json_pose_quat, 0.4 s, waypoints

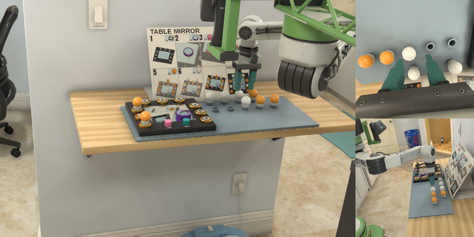R 836 -81 105, 0 0 -100, 0 100 0, 44. Base. Camera -710 668 730, 87 -28 -41, -28 -96 5
{"arm": {"position": [0.836, -0.081, 0.105], "rotation": [0.002, 0.001, -1.000, -0.002], "gripper": 0.044}, "base": [0.000, 0.000, 0.000]}

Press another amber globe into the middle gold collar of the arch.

{"arm": {"position": [0.836, -0.156, 0.081], "rotation": [0.002, 0.000, -1.000, -0.001]}}
